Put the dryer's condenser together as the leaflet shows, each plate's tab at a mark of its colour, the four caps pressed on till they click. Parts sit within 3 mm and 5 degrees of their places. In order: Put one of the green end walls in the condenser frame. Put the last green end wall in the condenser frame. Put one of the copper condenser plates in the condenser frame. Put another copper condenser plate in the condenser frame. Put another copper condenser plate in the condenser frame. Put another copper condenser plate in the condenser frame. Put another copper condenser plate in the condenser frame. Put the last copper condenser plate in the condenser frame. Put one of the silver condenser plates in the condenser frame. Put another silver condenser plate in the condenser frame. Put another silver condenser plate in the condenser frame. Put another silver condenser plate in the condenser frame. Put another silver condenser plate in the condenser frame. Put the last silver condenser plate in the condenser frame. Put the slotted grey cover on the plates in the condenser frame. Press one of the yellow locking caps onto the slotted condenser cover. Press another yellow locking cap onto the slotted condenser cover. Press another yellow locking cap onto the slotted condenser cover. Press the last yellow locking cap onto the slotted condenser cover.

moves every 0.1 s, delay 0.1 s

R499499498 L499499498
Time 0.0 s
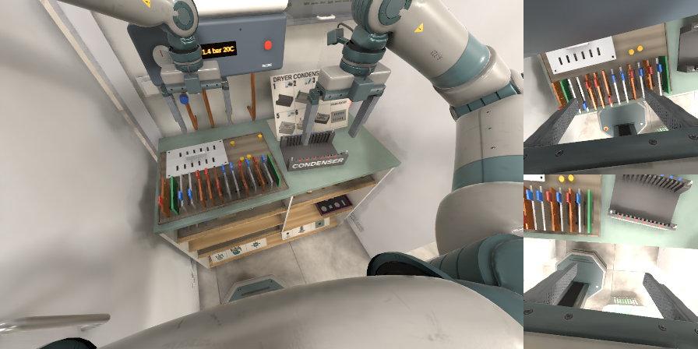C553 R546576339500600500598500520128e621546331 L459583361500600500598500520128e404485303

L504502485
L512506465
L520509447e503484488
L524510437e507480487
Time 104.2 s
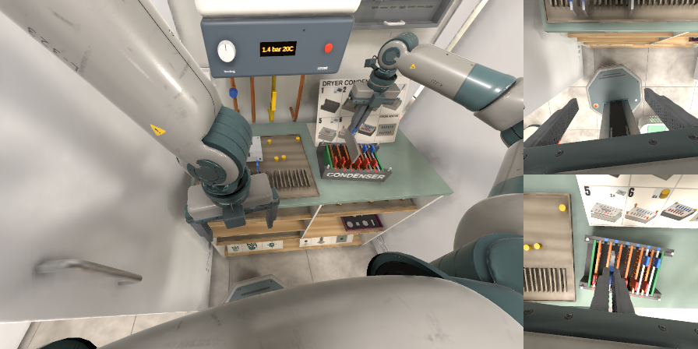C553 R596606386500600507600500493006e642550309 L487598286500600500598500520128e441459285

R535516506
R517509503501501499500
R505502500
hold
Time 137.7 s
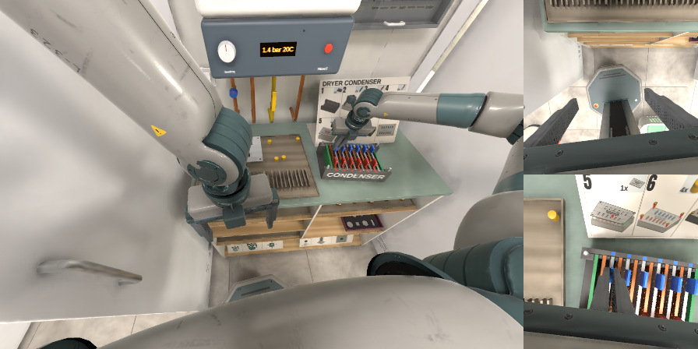C553 R585636390502596527600500492017e640546313 L487599286500600500598500520128e442459285

R499499499
hold
R499488499
R498470499
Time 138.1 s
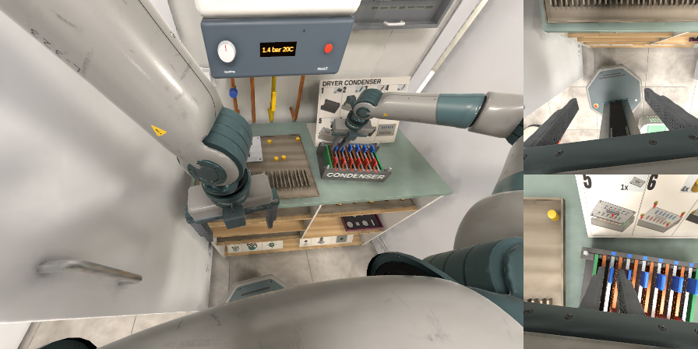C553 R584635390502596527600500492024e639546313 L487598286500600500598500520128e441459285

R485461500e495484505
R464464501501499500500 Le500501503
R441475503502498499540
R426486506503497499540
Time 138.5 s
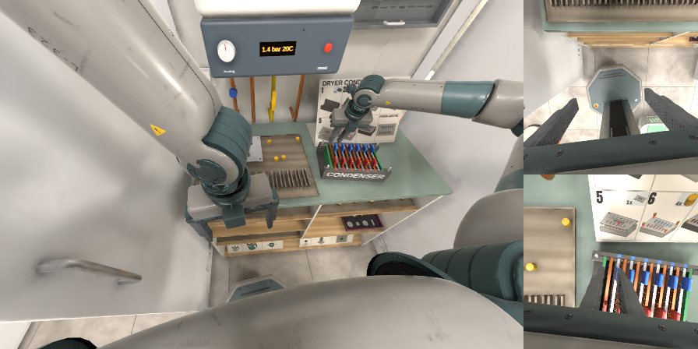C553 R575624392502596528600500493032e636541317 L487598286500600500598500520128e441459285

R418494507504497499540
R415497506504497500540
R415498505505497500540
R415499505505497501514
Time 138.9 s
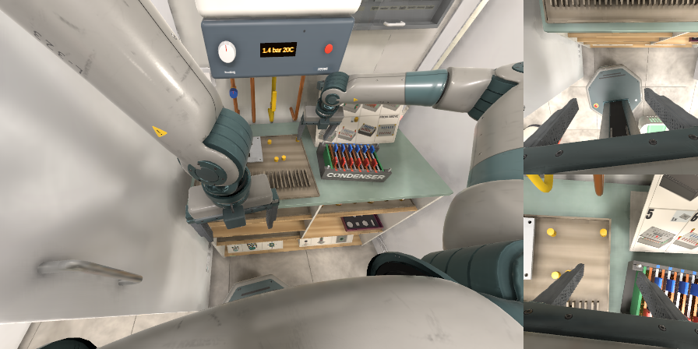C553 R548623394502595533600499496112e620540332 L487599286500600500598500520128e442459285

R415500506506496501500
R414503506506496501500e432503535
R414505506506496500500
R414507506506496500500
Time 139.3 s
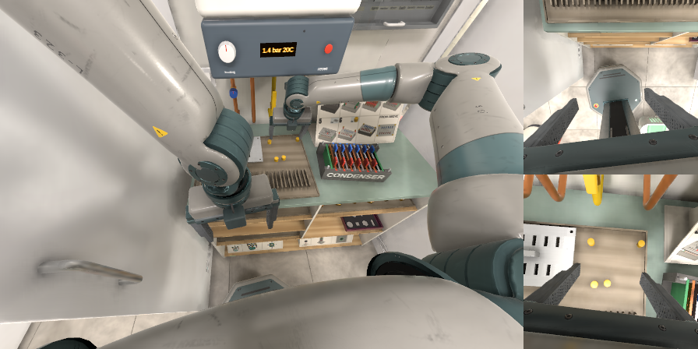C553 R521624398500592538600500500115e598541345 L487599286500600500598500520128e442459285

R415509506505496500500
R416511506505496501500
R416512505505497501500
R416513505505497501500
